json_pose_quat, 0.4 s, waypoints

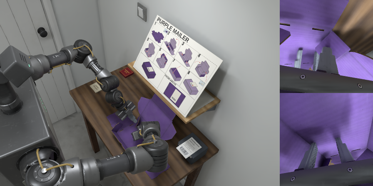R 534 14 18, 4 48 -88, -100 8 0, 43. L 548 92 55, 39 -40 -83, 92 26 31, 0. Base. Camera 181 -644 1212, 32 59 -74, 88 -48 0
{"right": {"position": [0.534, 0.014, 0.018], "rotation": [0.182, -0.657, 0.712, 0.167], "gripper": 0.043}, "left": {"position": [0.548, 0.092, 0.055], "rotation": [0.290, 0.609, 0.738, -0.032], "gripper": 0.000}, "base": [0.000, 0.000, 0.000]}

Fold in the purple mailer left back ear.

{"right": {"position": [0.532, 0.013, 0.017], "rotation": [0.177, -0.657, 0.714, 0.165], "gripper": 0.044}, "left": {"position": [0.558, 0.081, 0.049], "rotation": [0.294, 0.608, 0.737, -0.019], "gripper": 0.001}}
